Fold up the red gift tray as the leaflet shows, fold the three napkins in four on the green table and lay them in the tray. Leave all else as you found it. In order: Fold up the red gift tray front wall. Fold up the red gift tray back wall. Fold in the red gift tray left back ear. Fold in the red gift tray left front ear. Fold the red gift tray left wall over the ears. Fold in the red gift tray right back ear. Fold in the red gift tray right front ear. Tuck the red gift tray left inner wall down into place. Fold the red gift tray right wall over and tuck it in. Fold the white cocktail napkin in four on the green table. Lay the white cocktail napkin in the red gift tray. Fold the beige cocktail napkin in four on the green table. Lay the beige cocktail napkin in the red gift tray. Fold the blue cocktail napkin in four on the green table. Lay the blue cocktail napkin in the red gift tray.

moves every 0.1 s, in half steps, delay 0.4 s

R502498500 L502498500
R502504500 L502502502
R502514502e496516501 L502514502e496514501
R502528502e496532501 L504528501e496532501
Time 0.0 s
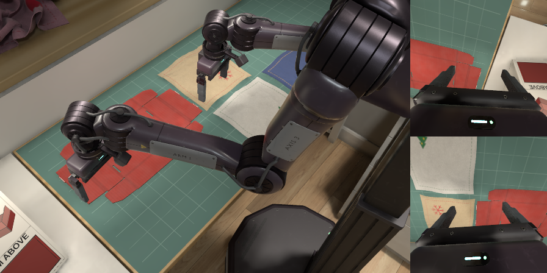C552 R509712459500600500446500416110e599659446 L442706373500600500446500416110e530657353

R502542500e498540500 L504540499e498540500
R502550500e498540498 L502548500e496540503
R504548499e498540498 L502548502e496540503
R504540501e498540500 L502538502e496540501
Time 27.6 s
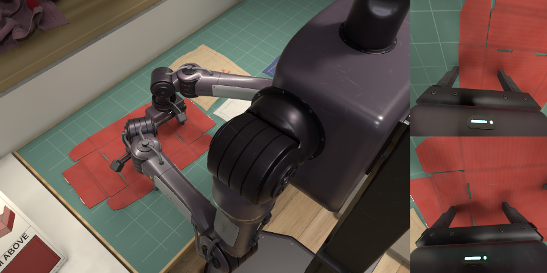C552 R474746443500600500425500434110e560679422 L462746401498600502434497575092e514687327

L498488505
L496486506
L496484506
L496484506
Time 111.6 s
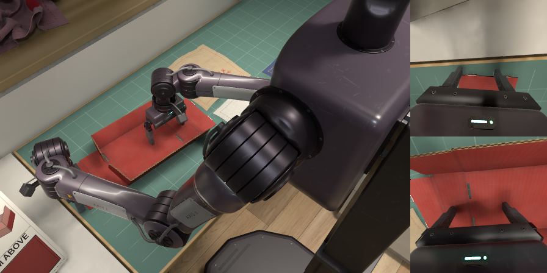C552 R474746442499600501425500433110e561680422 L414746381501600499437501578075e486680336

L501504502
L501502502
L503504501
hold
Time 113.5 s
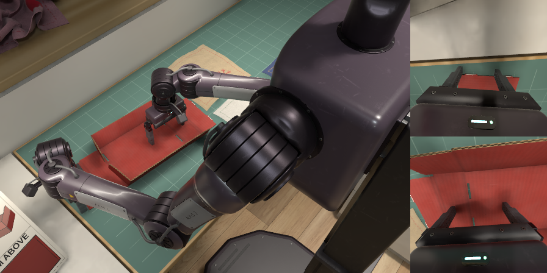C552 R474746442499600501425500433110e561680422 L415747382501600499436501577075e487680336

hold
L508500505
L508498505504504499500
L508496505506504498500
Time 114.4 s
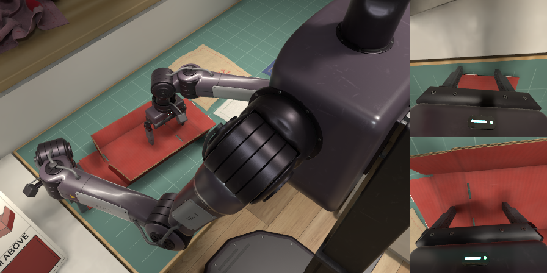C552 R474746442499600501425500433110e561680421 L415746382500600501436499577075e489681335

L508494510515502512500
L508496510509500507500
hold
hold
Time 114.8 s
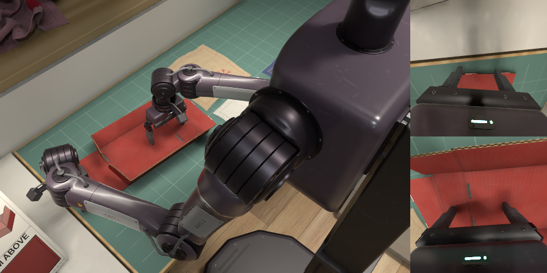C552 R474746442499600501425500433110e561680422 L416744382489599513438483577075e495684329

L507496508503496497500
L507492508503492497500
L507490508502490499500
L507488508502490499500
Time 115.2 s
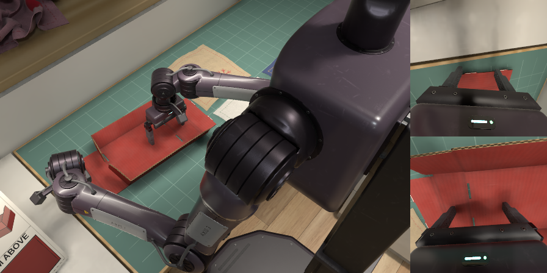C552 R474746442499600501425500433110e561680422 L416744383484597518440476576076e497684326

L510484509504492499500
L510482511504494499500
L511484513
L514484514
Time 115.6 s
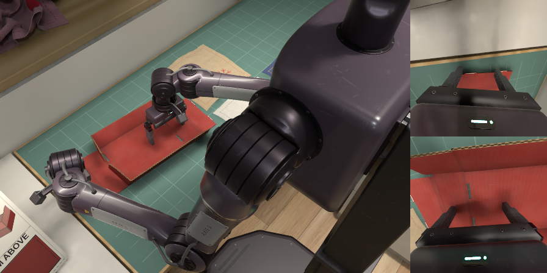C552 R474746442499600501425500433110e561680422 L416742382484597517437477574075e497684327

L514484516
L514488514
L511494513
hold
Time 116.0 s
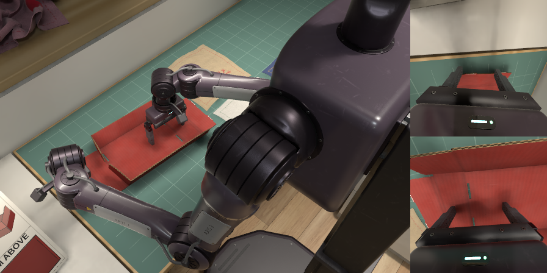C552 R474746442499600501425500433110e561680422 L416738383483597517435476572075e499685329

hold
hold
L505504507497494492500
L505508507491492488500
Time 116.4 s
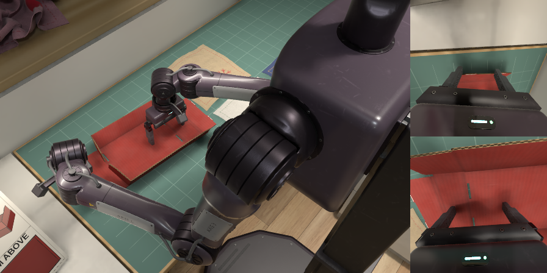C552 R474746442499600501425500433110e561680422 L418736384483597517435476572075e500685330

L505510507486494484500
L505512509483496483500
L505512509482496481500
L505510509482496481500
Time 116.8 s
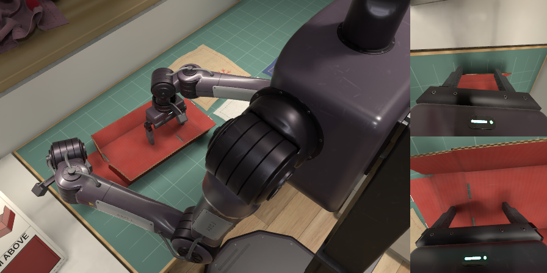C552 R474746442499600501425500433110e561680422 L418736384485598515433479571075e499685331

L507508508485498482500
L508508510488500485500
L509504512492504490500
L511498513496504495500
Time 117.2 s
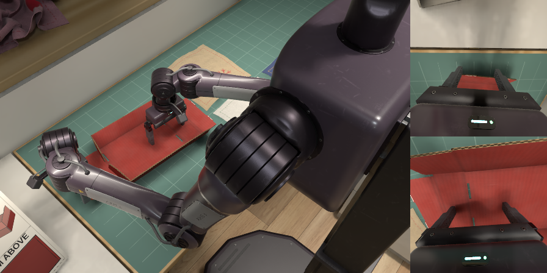C552 R474746442499600501425500433110e561680422 L418738384499600499430500571076e490681340

L512496515499502498500
L509496514503502501500
L508498510503500501500
hold
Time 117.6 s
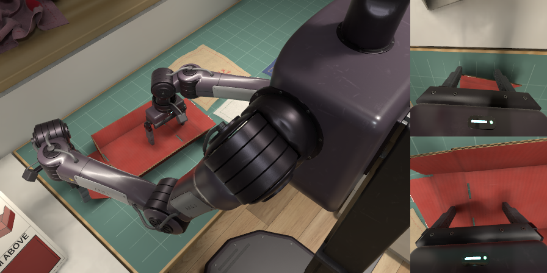C552 R474746442499600501425500433110e561680422 L418739385508599489433514573076e486678343

hold
hold
L507498506
L510494509504500500500
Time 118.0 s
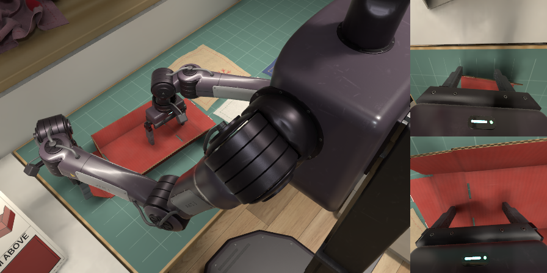C552 R474746442499600501425500433110e561680422 L420737386509599488434515574075e486678344

L513490512507500502500
L516488515507498502500
L518490515505498502500
L519492517506500504500
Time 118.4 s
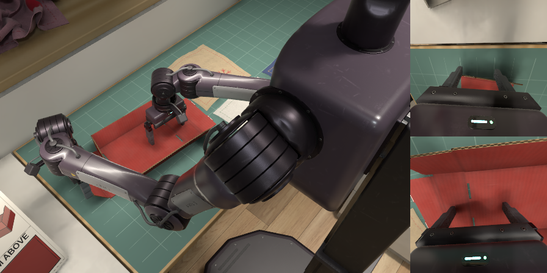C552 R474746442499600501425500433110e561680422 L420737387509599489434514574075e487678345

L519496517506500504500
L521500516506498504500
L521502516506498504500
L519500517506500504500
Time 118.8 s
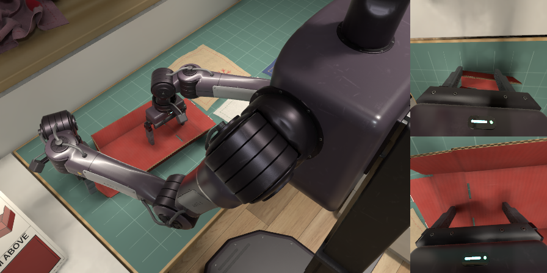C552 R474746442499600501425500433110e561680422 L423734390506600493434509575075e492680345

L518500515504500505500
L521502516503500503500
L519500517505500502500
L519502517
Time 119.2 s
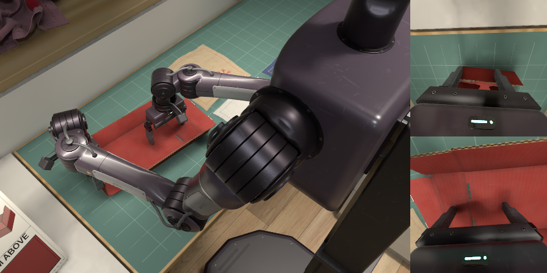C552 R474746442499600501425500433110e561680422 L427734393503600498434504575075e496682345

L519502517503500501500
L519500517
L518500515
L518502515
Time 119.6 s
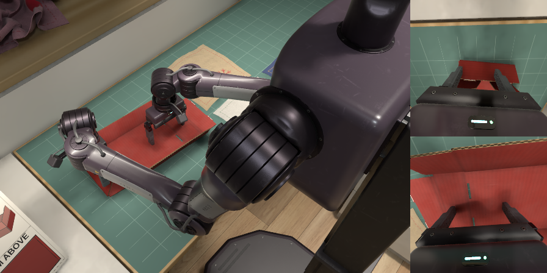C552 R474746442499600501425500433110e561680422 L431734396501600500433501575075e499683344

L518500515
L516500515
L513500512
L510500509
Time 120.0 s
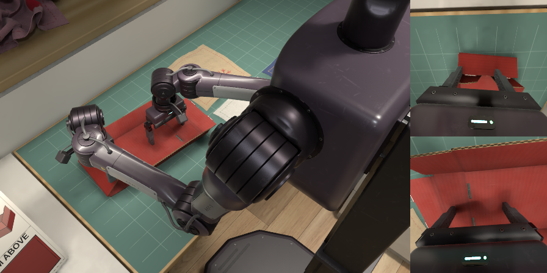C552 R474746442499600501425500433110e561680422 L434735399500600501434500575075e500683344

hold
hold
hold
hold
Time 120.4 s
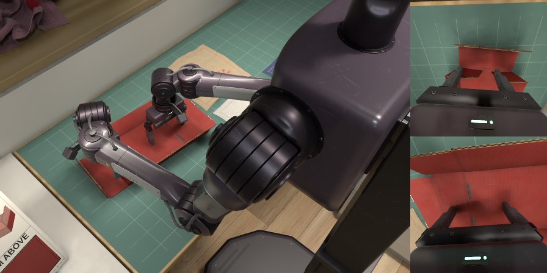C552 R474746442499600501425500433110e561680422 L437735402500600501434500575075e501683344

L498492501500506500500
L495482498498514501496
L492474496499520503500
L492474495501526502494
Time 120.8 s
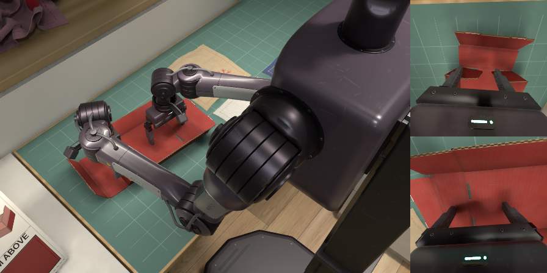C552 R474746442499600501425500433110e561679422 L437734402500600501433500575074e502683344

L492482495500528500500
L492492495498528501500
L490496495500528500500
L490498495500528500500
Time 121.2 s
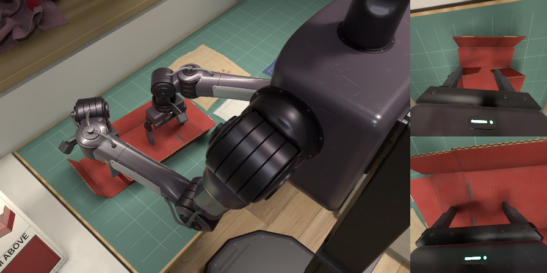C552 R474746442499600501425500433110e561680421 L436730402500600501443499582070e501683346

L492498496500528500500
L490498495500528500497
L490498497500530500500
L492498495500530500500
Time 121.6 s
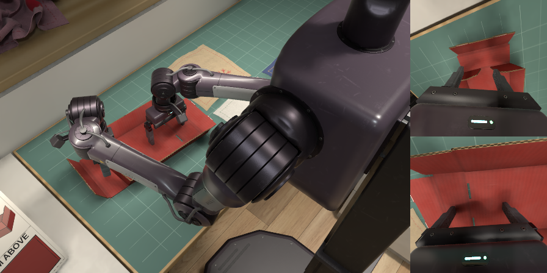C552 R474746442499600501425500433110e561680422 L433729400500600501465499594069e500682349

L490498497500528500500
L490498497500528500500
L492500496500528500500
L492498496500528500500
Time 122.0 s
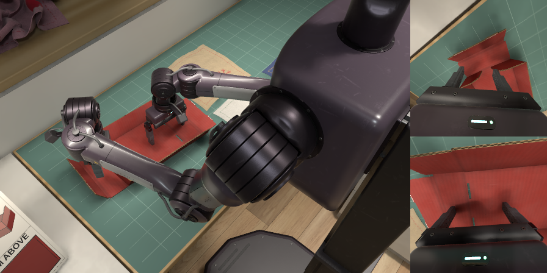C552 R474746442499600501425500433110e561680421 L431728399500600501487499599066e498681350

L490498497498528501500
L490500497498528501500
L492500496500528500500
L492498496500528500500
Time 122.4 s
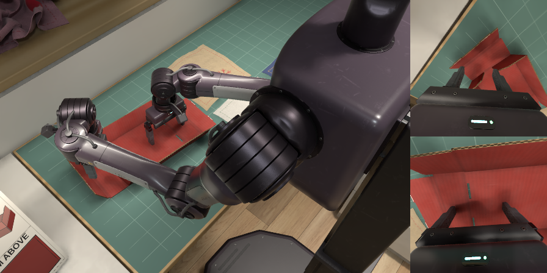C552 R474746442499600501425500433110e561680421 L429728399500600501509499600066e495679351

L492498496500530500500e490498495
L490500497500532500500
L490502497500534500500
L491502499500536500500e485496495
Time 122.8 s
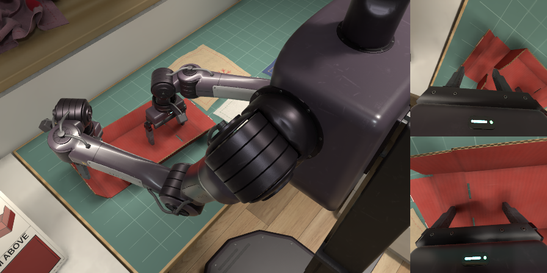C552 R474746442499600501425500433110e561680421 L427728398500600500531500595066e492678352

L490502497500534500500
L492502496500530500500
L496502500501526502500e491498493
L497506499500520500500
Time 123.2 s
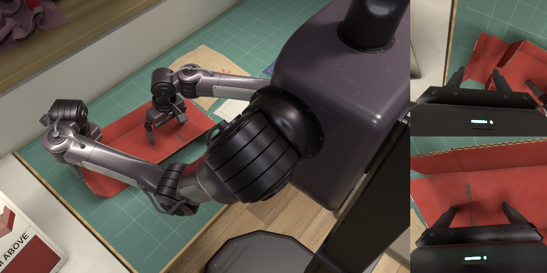C552 R474746442499600501425500433110e561679422 L424729397500600500552500585066e491678351

L497510499500514500500
L500516500500508500500
L503526501500506500500
L502534499
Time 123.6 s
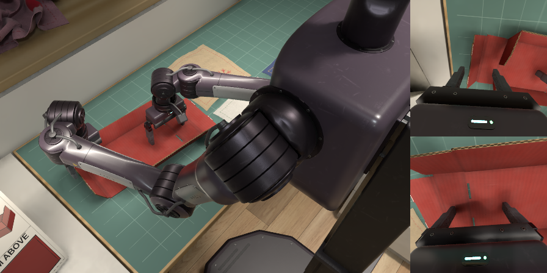C552 R474746442499600501425500433110e561680421 L423730397500600500571500571066e488677350

L502532499502502499500
L502524499
L503512501
hold
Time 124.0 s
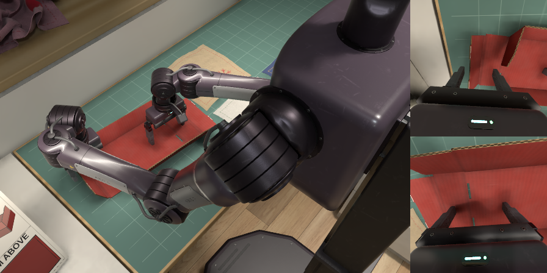C552 R474746442499600501425500433110e561680421 L422736397500600500574500567066e485677345

hold
L500498500
L500498500499500503495
L503498501
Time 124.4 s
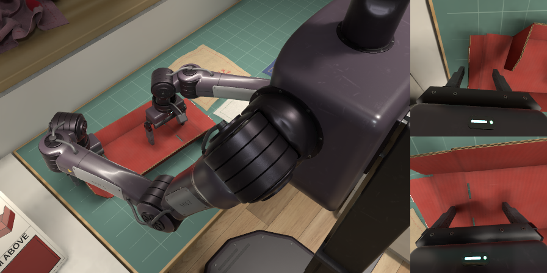C552 R474746442499600501425500433110e561680421 L423739397501600500575499566066e483677343

L506500504
L507500506
L506498504500500500495
L505498502
L505498502500500500495
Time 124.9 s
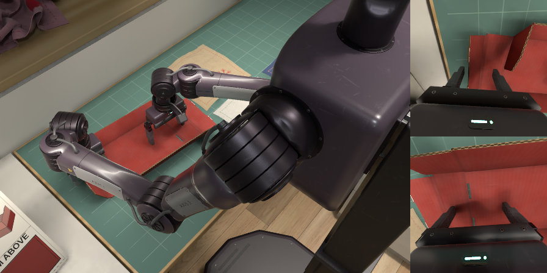C552 R474746442499600501425500433110e561680421 L422739397500600500575500566066e483677342

hold
L503500501500500500495
hold
L502500499500500500495
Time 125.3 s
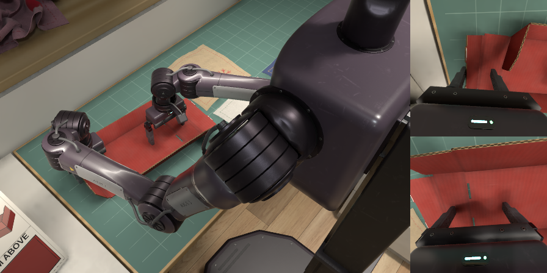C552 R474746442499600501425500433110e561680421 L423739398500600500575500567051e484677343

hold
L503498501500500500495
hold
L503500501500500500495
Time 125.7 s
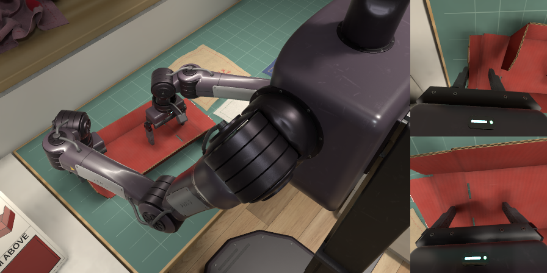C552 R474746442499600501425500433110e561680421 L424739398500600500575500566042e484677343

hold
L500500500500500500495
hold
L502498499500500500495
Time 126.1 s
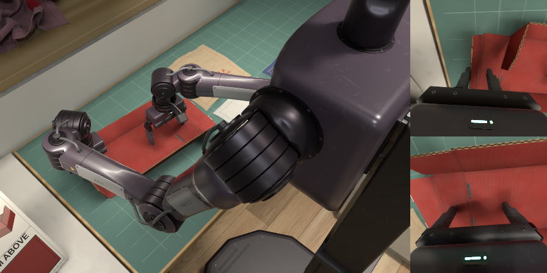C552 R474746442499600501425500433110e561680421 L424739398500600500575500566037e484677343

hold
L503498501500500500495
hold
L503500501500500500495
